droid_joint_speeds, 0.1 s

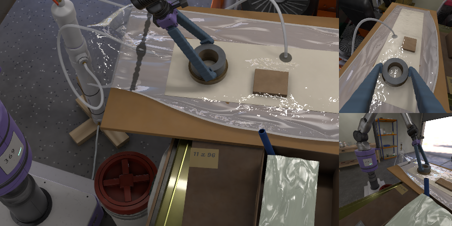R joints -48 44 105 -71 14 -85, 674 582 114, 46 17 -87, 35 -94 0, 133. Torso joints 207. Camera 1033 -527 1658, -23 46 -85, 94 34 -7

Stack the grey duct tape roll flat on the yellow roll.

[-0.06, 0.04, -0.05, 0.07, 0.13, 0.01, 0.09, 0.000]
